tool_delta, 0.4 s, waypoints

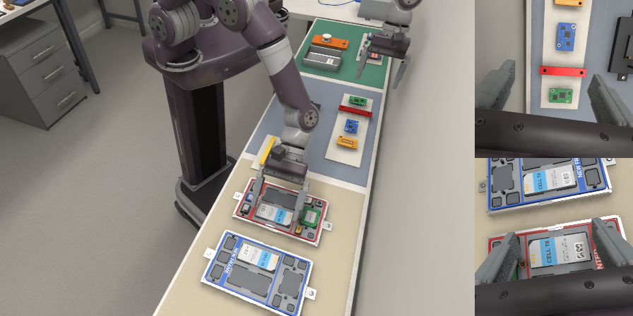R 88 642 422, -26 71 -65, -93 0 37, 92. L 406 537 799, -11 97 -23, -88 2 48, 94. Camera 1550, 0 74 67, 100 0 0

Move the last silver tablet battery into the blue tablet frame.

R490500501500500500500 L500500500
